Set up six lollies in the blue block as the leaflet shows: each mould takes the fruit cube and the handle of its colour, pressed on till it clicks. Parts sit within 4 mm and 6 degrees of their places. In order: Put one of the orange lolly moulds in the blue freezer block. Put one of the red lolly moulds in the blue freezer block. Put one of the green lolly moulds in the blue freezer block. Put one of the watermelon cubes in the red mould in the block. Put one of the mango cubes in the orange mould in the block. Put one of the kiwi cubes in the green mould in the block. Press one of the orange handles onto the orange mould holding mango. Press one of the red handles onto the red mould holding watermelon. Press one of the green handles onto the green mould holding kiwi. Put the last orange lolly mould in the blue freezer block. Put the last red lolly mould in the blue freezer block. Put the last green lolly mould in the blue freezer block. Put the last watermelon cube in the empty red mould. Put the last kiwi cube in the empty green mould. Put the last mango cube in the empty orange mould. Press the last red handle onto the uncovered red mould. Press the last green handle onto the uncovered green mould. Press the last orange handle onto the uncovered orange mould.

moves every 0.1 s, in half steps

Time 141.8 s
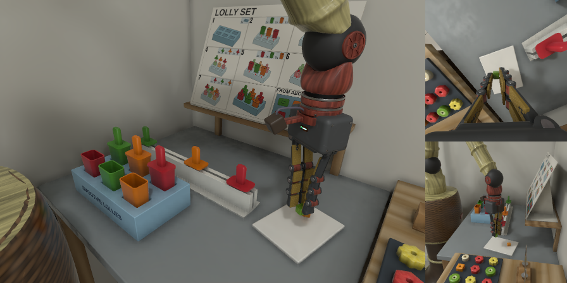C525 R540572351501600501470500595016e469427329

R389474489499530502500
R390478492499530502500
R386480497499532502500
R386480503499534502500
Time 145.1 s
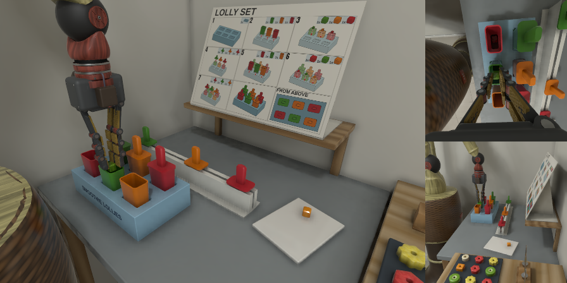C525 R443565377500600500566500575016e416407329

hold
hold
hold
hold
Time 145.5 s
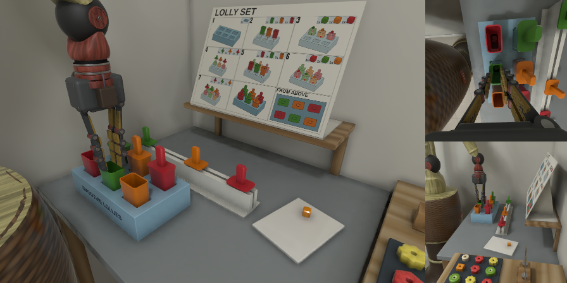C525 R444565377500600500567500575023e416407329

hold
R499474497500494500503
R503450497500486500500
R524430494500478500500
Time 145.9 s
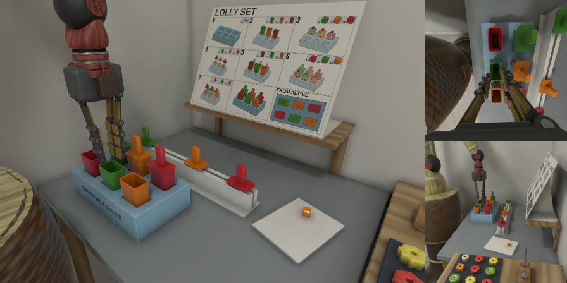C525 R444558377500600500561500579024e413405325

R550430491500470500500
R578448490500464500500
R593472489500462500500
R600488488498462499500
